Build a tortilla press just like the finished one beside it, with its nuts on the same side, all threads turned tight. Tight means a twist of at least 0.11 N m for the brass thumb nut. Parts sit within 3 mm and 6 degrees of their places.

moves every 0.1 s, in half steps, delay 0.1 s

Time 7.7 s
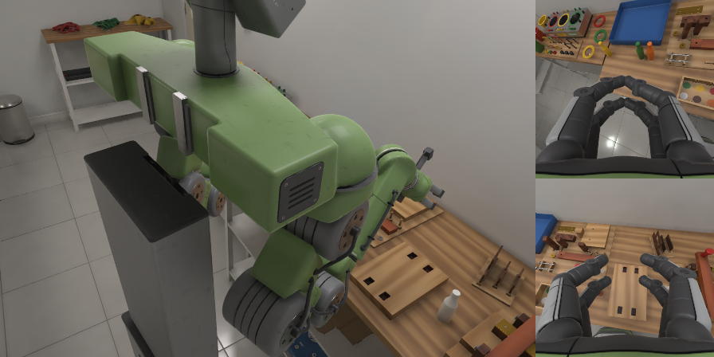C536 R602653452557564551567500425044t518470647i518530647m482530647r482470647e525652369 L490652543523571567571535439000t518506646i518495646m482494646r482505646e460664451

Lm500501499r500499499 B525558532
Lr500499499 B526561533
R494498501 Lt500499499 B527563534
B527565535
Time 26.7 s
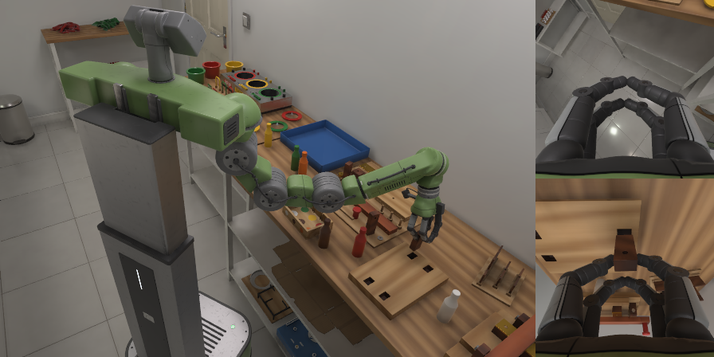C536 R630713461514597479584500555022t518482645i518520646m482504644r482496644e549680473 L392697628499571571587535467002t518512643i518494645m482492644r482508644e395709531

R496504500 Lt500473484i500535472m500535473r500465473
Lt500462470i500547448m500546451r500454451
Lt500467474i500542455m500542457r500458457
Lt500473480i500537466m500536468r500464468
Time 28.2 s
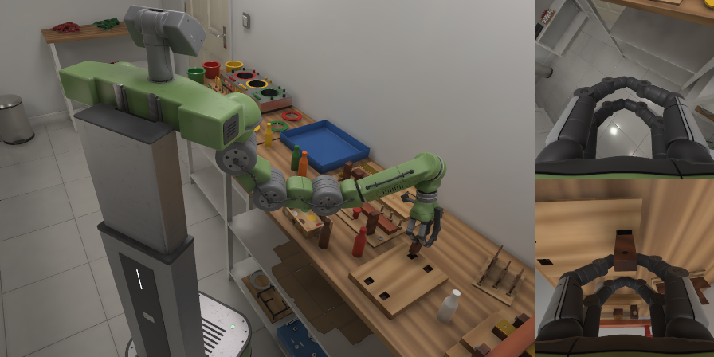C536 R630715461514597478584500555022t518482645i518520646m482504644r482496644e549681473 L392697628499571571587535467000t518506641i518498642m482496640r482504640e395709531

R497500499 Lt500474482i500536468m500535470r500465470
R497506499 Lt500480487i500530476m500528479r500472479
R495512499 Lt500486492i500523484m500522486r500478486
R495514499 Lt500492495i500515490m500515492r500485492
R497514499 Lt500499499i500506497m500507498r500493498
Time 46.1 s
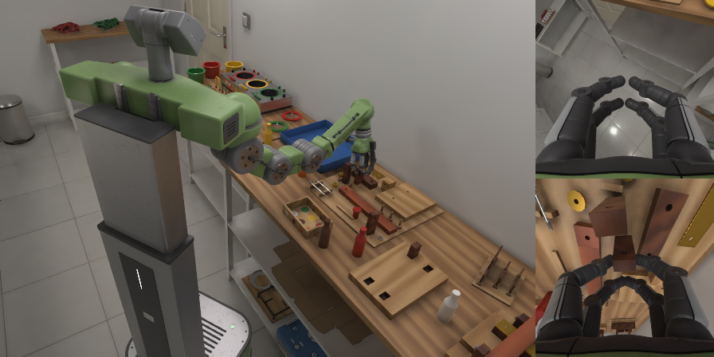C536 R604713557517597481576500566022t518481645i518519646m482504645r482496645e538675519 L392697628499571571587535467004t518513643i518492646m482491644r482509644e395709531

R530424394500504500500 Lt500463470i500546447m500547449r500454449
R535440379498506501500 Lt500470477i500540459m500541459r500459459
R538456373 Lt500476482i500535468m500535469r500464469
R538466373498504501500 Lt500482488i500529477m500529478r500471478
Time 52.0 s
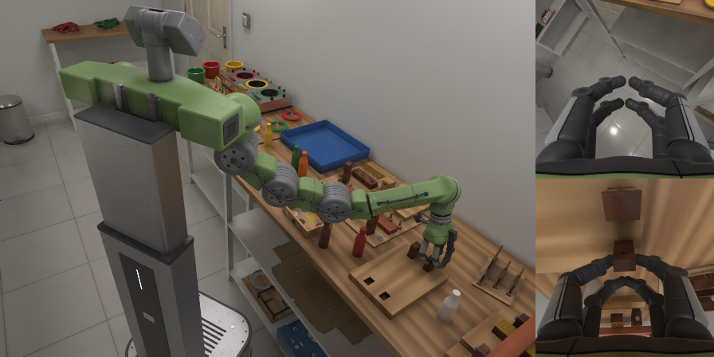C536 R639724448515597480584498554022t518481645i518519646m482504645r482496645e555682466 L392697628499571571587535467004t518513643i518493646m482491644r482509644e395709531

Rt500518493i500470486m500472483r500528483 Lt500465476i500544458m500544460r500455460
Rt500499500i500500501m500499500r500501500 Lt500465472i500544451m500545452r500455452
Ri500501500m500501500r500499500 Lt500472478i500538462m500540463r500460462
Rt500499500i500501500 Lt500478484i500533471m500533473r500466472
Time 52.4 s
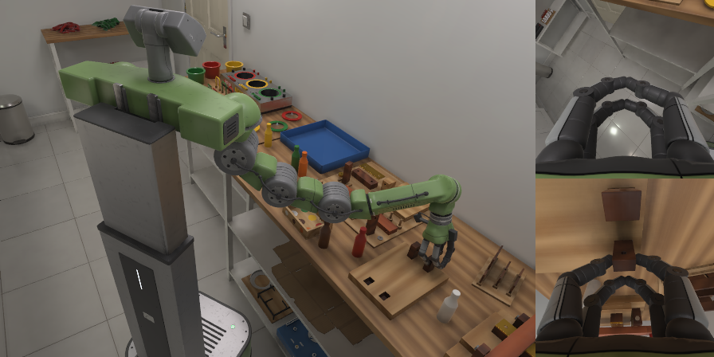C536 R638724448515597480584498554027t518478645i518521647m482507646r482493646e555682466 L392697628499571571587535467000t518506640i518497642m482496641r482504641e395709531

Rt500499500i500501500m500501499r500499499 Lt500484490i500527480m500527481r500473480
Rt500497499i500502499m500502499r500498499 Lt500491494i500520487m500520488r500481487
Rt500490501i500508500m500513500r500487500 Lt500496498i500512494m500512494r500488494
Rt500490501m500519501r500481501 Lt500501501i500503499m500503499r500496499
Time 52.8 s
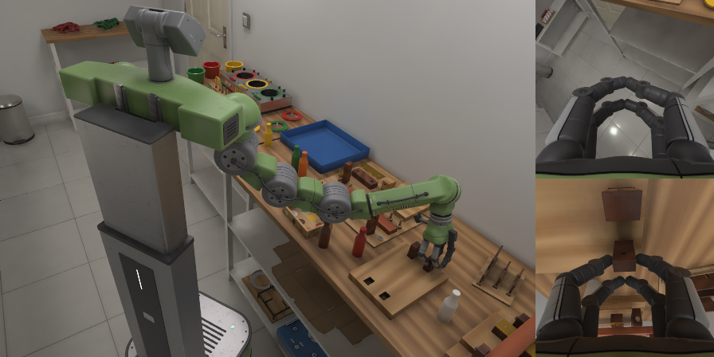C536 R638724448515597480584498554038t518472645i518526646m482513646r482487646e555682466 L392697628499571571587535467000t518508641i518497643m482495641r482506642e395709531

Rt500494501i500505500 Lt500506504i500494504m500495504r500504503
Rt500500501i500499500 Lt500505503
Rt500503501i500498500 Lt500502501i500498501m500499501r500500501
Rt500504501 Lt500481489i500526481m500526482r500474482
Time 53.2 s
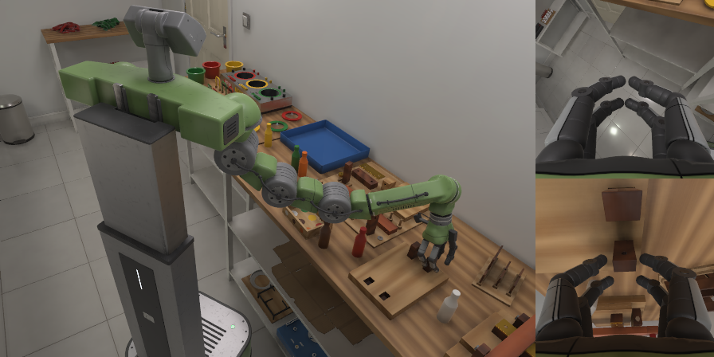C536 R638724448515597480584498554042t518470647i518528646m482526647r482474647e555682466 L392697628499571571587535467004t518513644i518493646m482491644r482509644e395709531

Rm500501500r500499500 Lt500465475i500544457m500544459r500456459
Rt500502500 Lt500465471i500544451m500545451r500455451
Lt500472478i500538463m500540463r500461463
Lt500478484i500533472m500534473r500467473
Lt500484490i500526480m500527481r500473481
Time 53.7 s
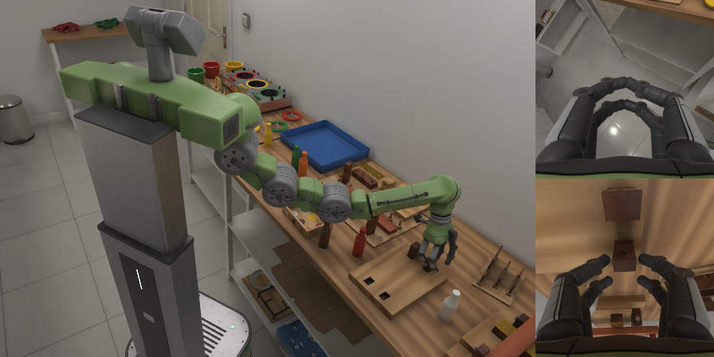C536 R639724448515597480584498554038t518473647i518527646m482527647r482473647e555682466 L392697628499571571587535467000t518508640i518497642m482495641r482505641e395709531

Lt500490494i500519488m500520488r500481488
Lt500496498i500511494m500512494r500488494
R497490499 Lt500501501i500503500m500503500r500497500
R497470499 Lt500506503i500494504m500495503r500505503
R493448504502496499500t500502500i500499500m500498500r500502500
R482430517502482499500t500510497i500488497m500487496r500513496 Lt500502501i500498501m500500501r500500501
R467424534503466498500t500502500i500499500m500498500r500502500 Lt500481490i500526482m500526483r500473483
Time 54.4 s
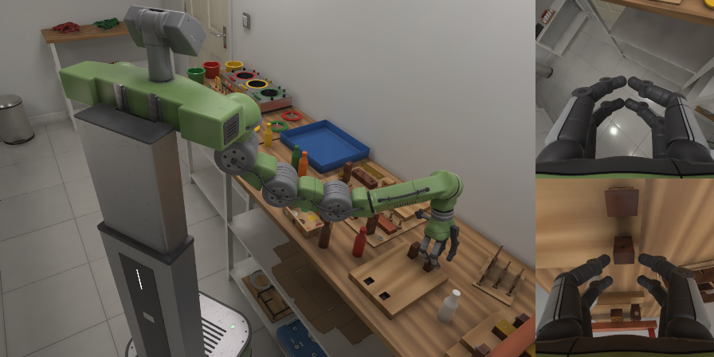C536 R638717449516597481583497556037t518474647i518526646m482526647r482474647e554680466 L392697628498571571587535467004t518513643i518493645m482491644r482509644e395709531

R449434556504450495500i500501500 Lt500465476i500544458m500544460r500455460
R440452571504438495500 Lt500465471i500544451m500545451r500455451
R437466577503432493500i500502501 Lt500472478i500538462m500540463r500460462
R437474577501432490500e437522519 Lt500478484i500533472m500533473r500466472e500502500
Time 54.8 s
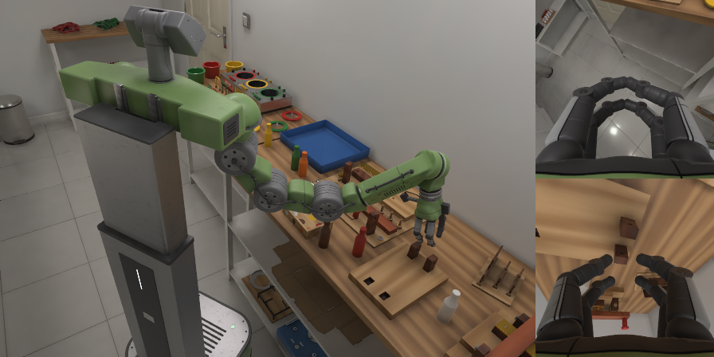C536 R628704461525596492555493583033t518475647i518525646m482524647r482476647e545685469 L392697628498571571587535467000t518506640i518497642m482496640r482504641e395709531

R435482578500432488500 Lt500484490i500527480m500526481r500473480
R435488578498430485500 Lt500490494i500519487m500519488r500480487
R435496578497432483500 Lt500496498i500512494m500512494r500488494
R436500576494434482500 Lt500501501i500503500m500503500r500497499
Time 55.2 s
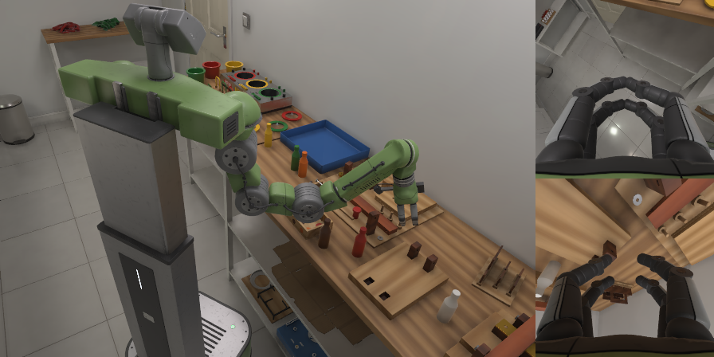C536 R613701480538592508502491600034t518475647i518525647m482524647r482476647e531692473 L392697628498570571587535467000t518507640i518497642m482495641r482505642e395709531

R439510574492436479500 Lt500506503i500494504m500495503r500505503
R447518567493444481500
R460524547496460486500 Lt500502501i500499501m500499501r500500501
R476524526498478492500 Lt500481490i500526482m500526483r500473483
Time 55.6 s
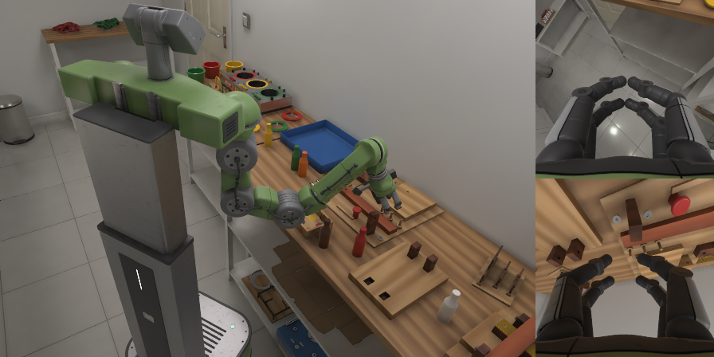C536 R604703493544588519465498594034t518475647i518525647m482524647r482476647e519701475 L392697628498571571587535467004t518513643i518493645m482491644r482509644e395709531

R489514509500490496500 Lt500465477i500544458m500544461r500455460
Lt500465471i500543451m500545452r500455451
R499500498 Lt500472478i500538462m500540463r500460462
Lt500478484i500533471m500533473r500466472
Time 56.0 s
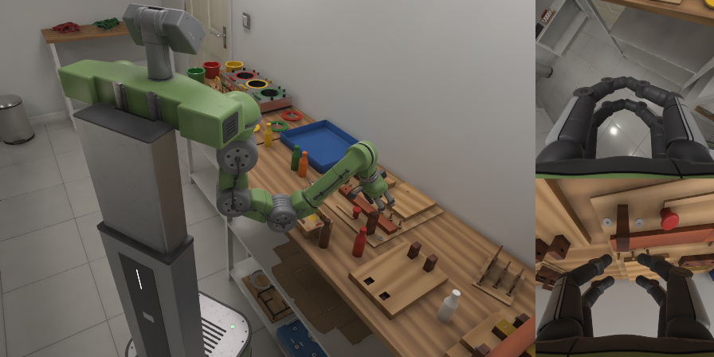C536 R602706496546586521458500591034t518475647i518525647m482524647r482476647e517703475 L392697628499571571587535467000t518506640i518497642m482496640r482504641e395709531

Lt500484489i500527479m500527481r500473480
R499498498 Lt500491494i500520487m500519488r500480487
Lt500496497i500512493m500512494r500488493
Lt500501501i500503500m500503500r500496499
Lt500506503i500494504m500495503r500505503
Lt500505503m500495503
Lt500500501i500501499m500502499r500498499
